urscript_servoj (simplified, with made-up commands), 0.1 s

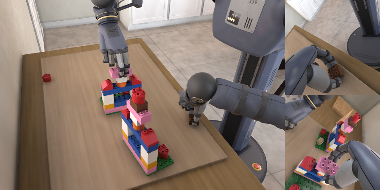R joints 101 38 -101 88 118 -53 -31, 572 -84 171, 0 2 -100, 29 96 2, 35, tips 15 21 124, 22 71 126, 7 71 125, -10 42 56, -22 42 51. L joints 56 37 -63 99 101 -90 -76, 416 106 30, 0 0 -100, 67 74 0, 30, tips 15 -24 124, 24 -69 125, 7 -68 125, -10 -40 66, -21 -39 60. Torso joints 630. Base. Camera 902 474 576, -47 -63 -62, -81 59 1
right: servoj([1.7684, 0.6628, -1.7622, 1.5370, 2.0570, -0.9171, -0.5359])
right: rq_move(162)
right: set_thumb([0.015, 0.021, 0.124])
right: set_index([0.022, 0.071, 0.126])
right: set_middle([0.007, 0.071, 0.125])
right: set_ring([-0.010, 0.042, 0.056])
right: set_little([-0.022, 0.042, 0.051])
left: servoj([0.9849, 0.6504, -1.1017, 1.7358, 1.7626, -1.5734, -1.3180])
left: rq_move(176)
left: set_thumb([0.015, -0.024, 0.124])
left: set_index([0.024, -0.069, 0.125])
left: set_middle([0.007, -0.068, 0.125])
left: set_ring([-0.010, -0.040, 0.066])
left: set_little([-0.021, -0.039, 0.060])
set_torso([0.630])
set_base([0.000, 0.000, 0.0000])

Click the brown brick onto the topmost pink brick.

right: servoj([1.7913, 0.6638, -1.7668, 1.5379, 2.0700, -0.9257, -0.5290])
right: rq_move(133)
right: set_thumb([0.015, 0.017, 0.124])
right: set_index([0.023, 0.077, 0.126])
right: set_middle([0.007, 0.077, 0.125])
right: set_ring([-0.010, 0.041, 0.062])
right: set_little([-0.021, 0.040, 0.056])
left: servoj([0.9951, 0.6500, -1.0966, 1.7408, 1.7713, -1.5813, -1.3072])
left: rq_move(218)
left: set_thumb([0.016, -0.030, 0.123])
left: set_index([0.023, -0.064, 0.125])
left: set_middle([0.006, -0.067, 0.124])
left: set_ring([-0.010, -0.040, 0.065])
set_base([0.000, 0.000, 0.0002])
